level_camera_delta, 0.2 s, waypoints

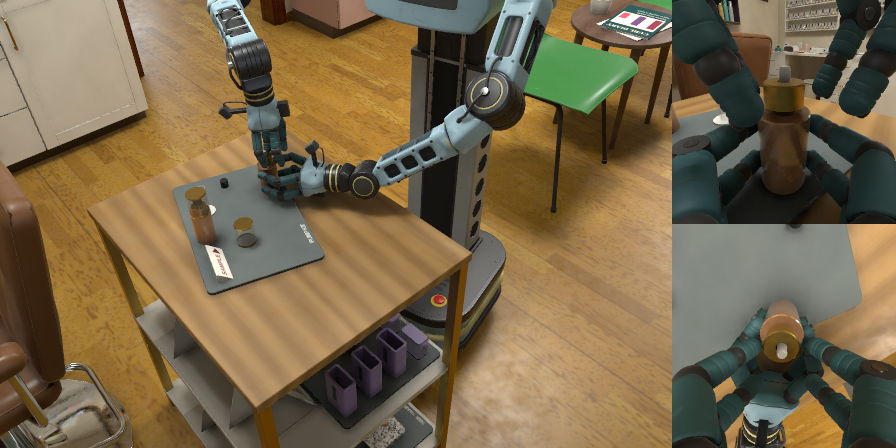R -175 762 1098, 8 100 0, 4 0 100, 38, tips 18 -27 131, 19 27 131, -19 27 131, -19 -27 131. L -190 818 1097, -96 9 25, 25 0 97, 35, tips 19 25 131, 19 -26 131, -19 -26 131, -19 25 131. Base. Camera 1647, -4 66 75, 100 5 0

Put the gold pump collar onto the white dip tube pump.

R500500503501485499499t500500500i500500500m500499500r500501500 L500500501500500500486t500479494i500533485m500533485r500469486 B500500500
